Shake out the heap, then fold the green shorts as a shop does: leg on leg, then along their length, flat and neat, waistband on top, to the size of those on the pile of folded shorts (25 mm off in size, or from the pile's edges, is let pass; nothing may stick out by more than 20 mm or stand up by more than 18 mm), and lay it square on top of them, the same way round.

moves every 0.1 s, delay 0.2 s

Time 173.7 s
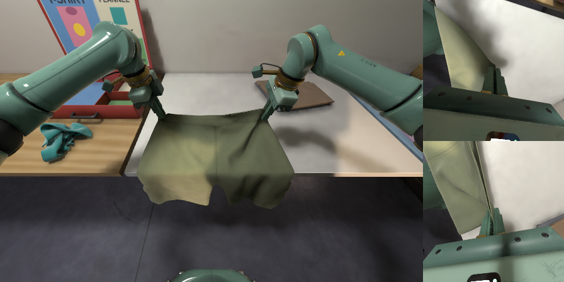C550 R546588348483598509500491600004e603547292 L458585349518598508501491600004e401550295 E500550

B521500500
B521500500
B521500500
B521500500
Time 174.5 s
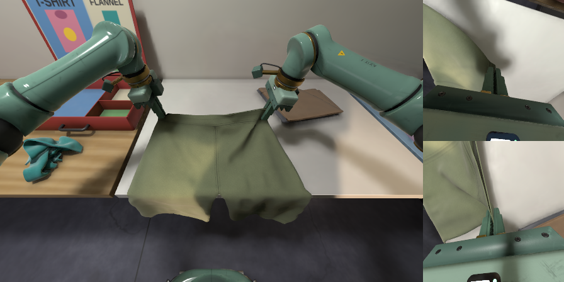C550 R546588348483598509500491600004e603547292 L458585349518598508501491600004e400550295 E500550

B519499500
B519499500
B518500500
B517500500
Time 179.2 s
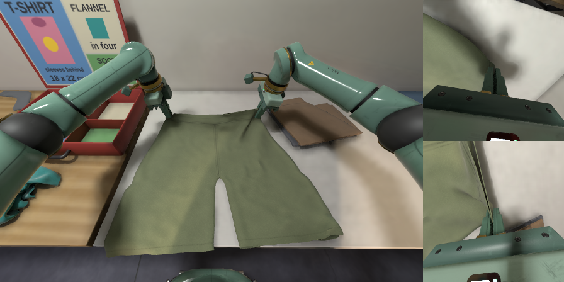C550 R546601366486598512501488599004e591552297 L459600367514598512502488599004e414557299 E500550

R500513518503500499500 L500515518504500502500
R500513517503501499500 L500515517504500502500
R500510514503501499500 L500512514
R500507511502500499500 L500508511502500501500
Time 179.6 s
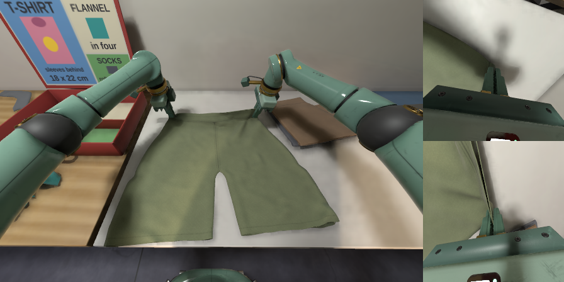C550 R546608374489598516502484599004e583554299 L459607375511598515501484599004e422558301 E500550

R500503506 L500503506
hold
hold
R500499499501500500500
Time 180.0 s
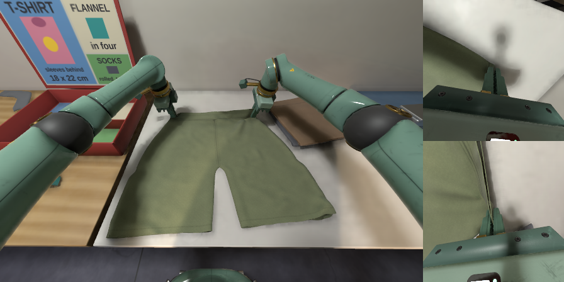C550 R546610377489598517501483599004e580554300 L459610378511598517502483599004e426558302 E500550

hold
hold
hold
hold
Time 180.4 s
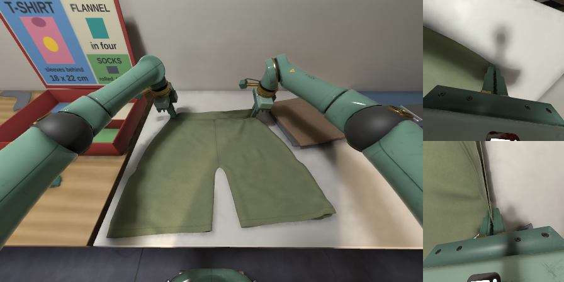C550 R546610377490598518501482598004e580554300 L459610378511598517502483598004e426558302 E500550

hold
R500499499500500500518
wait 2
R500499500
R500499500500500500528
hold
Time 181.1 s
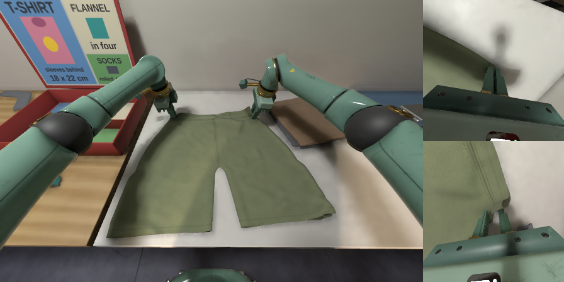C550 R546610377490598518501482598022e580554300 L459610378511598517502483598004e426558302 E500550

hold
hold
R500498502501500499500
R499495509504500498500
R499487514507501498500
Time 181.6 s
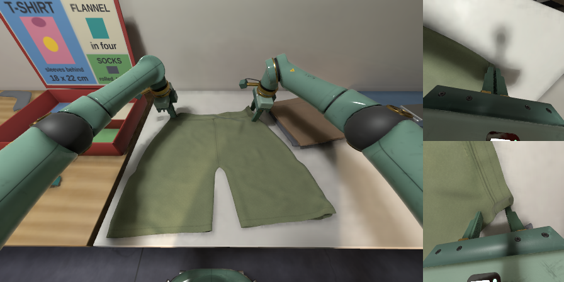C550 R546610377490598518501482598050e580554300 L459610378511598517502483598004e426558302 E500550

R500474514509503498500
R501465509508506498500
R501464500503511499500
R499468490498514501500
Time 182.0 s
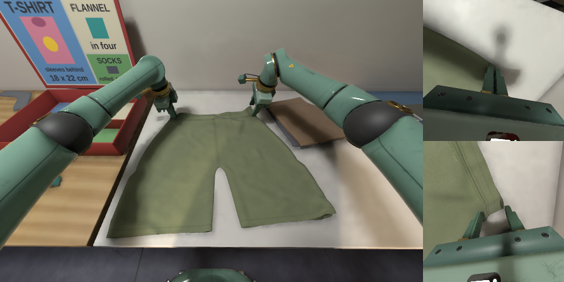C550 R546602382494596528504472596050e580550301 L459610378511598517502483598004e426558302 E500550

R498470482496515502500e508487499
R497473476496515502500
R496476472495515502500
R496482470495516502500
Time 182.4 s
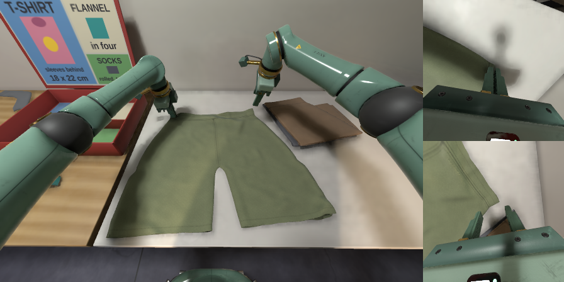C550 R546588378498596527524474594050e584543300 L459610378511598517502483598004e426558302 E500550

R495489470495516502500
R495494471495516501500
R494496471494515501500
R494497470494515501500
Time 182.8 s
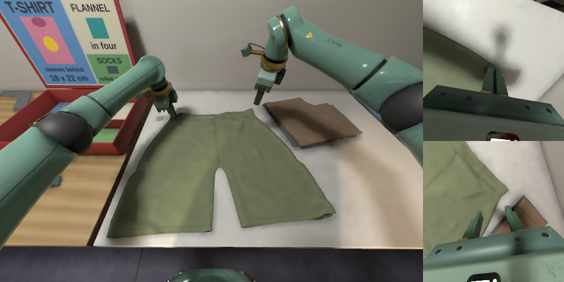C550 R544581365501598521546481587050e589540299 L459610378511598517502483598004e426558302 E500550

R493498470495516501500
R492499470495516501503
R492499469495516501500
R491498468495516501500
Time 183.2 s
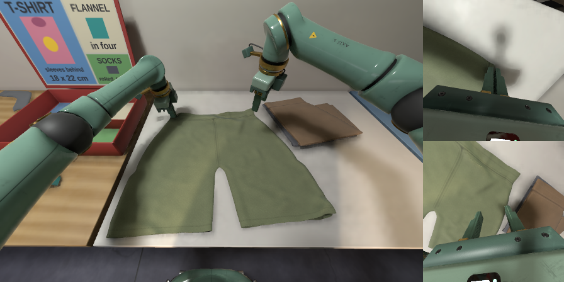C550 R541580353504599514566487574052e592540298 L459610378511598517502483598004e426558302 E500550

R490498466494516502500
R490499466494515502500e504499498
R490500466495515501500e504496498
R489499464495516501500
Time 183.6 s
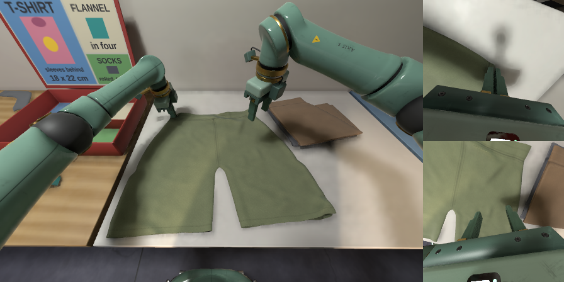C550 R537579341504600507580493559053e593541297 L459610378511598517502483598004e426558302 E500550

R487499463494516501500
R487499464494515501503
R486500462495515501500
R487500464495514501500e499504501
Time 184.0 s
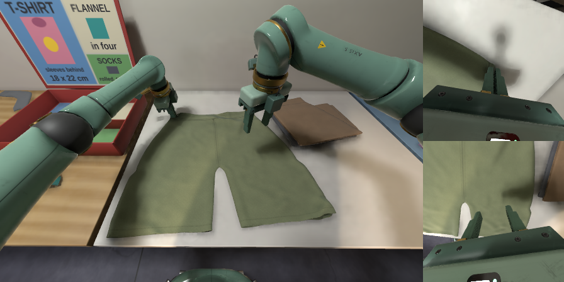C550 R531579324503600498593498536053e594542297 L459610378511598517502483598004e426558302 E500550

R489500471496512501500e499501501
R493499481497508501500
hold
R499500497
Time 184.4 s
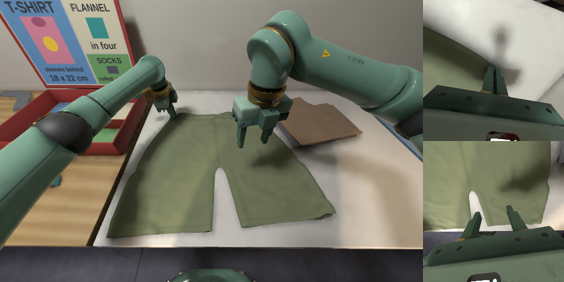C550 R526579311501600493598501517056e593543297 L459610378511598517502483598004e426558302 E500550

hold
hold
hold
L502499499 B500501500
L504499499 B500503500
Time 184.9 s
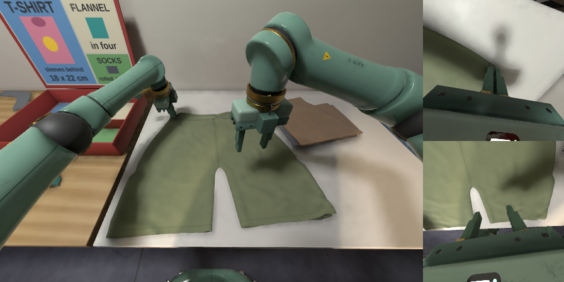C550 R526579309500600491599501516056e593544297 L459610378511598517502483598004e426558302 E500550

L505500499 B500506500
L506500500 B500507500
L508499500 B500509500
L511499499 B501510500
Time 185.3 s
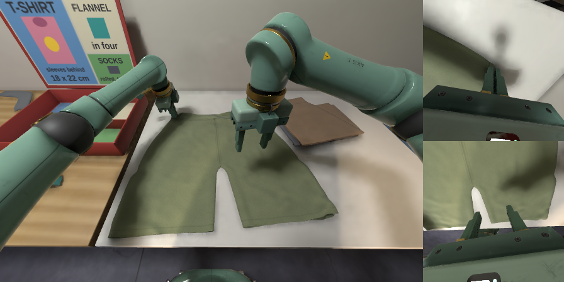C550 R526579309500600491599501516056e593544297 L461610378511598517502483599004e427558302 E500550

L511499499 B501511500
L512500499 B500513500
L514499499 B500515499
L514499499 B500515499
